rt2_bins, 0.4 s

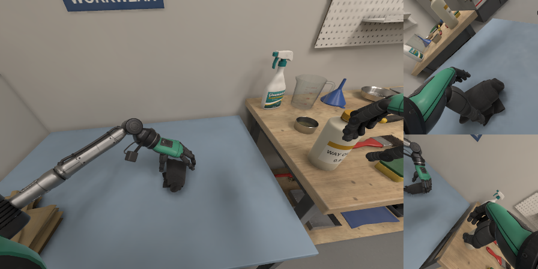R 411 -213 1112, 21 15 -97, 79 55 26, 30, tips 15 24 124, 21 69 125, 4 69 125, -13 70 122, -28 72 109. L 468 213 853, 1 -5 -100, -30 95 -5, 96, tips 15 12 123, 21 -106 124, 4 -106 125, -13 -107 122, -28 -104 102. Base. Head 14 33. Camera 137 22 1316, 75 20 -63, 24 -97 -3

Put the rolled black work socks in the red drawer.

0 128 128 128 128 128 128 175 128 128 128 128 128 128 128 128 128 128 128 128 128 128 128 128 128 120 128 128 128 0 128 128 128 128 128 128 128 128 128 128 128 128 128 128 128 128 128 128 128 128
